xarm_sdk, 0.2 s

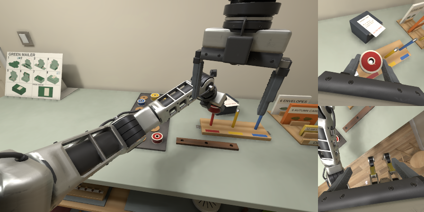R 398 64 321, 0 0 -100, 0 -100 0, 110. L 716 121 128, 68 -18 -71, -26 -97 0, 57. Base. Head 31 31. Camera 117 47 453, 74 44 -51, 52 -86 0
right.set_servo_cartesian([398.3, 64.1, 320.9, -180.0, 0.0, 0.0])
right.set_gripper_position(850)
left.set_servo_cartesian([716.0, 120.6, 127.6, 179.9, -44.5, -15.0])
left.set_gripper_position(440)
base.move(0.0, 0.0, 0.0)
head.move(31.1, 30.7)

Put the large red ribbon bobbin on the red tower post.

right.set_servo_cartesian([398.3, 64.0, 321.0, -180.0, 0.0, 0.0])
left.set_servo_cartesian([716.1, 120.2, 124.6, 179.9, -44.6, -15.0])
left.set_gripper_position(395)
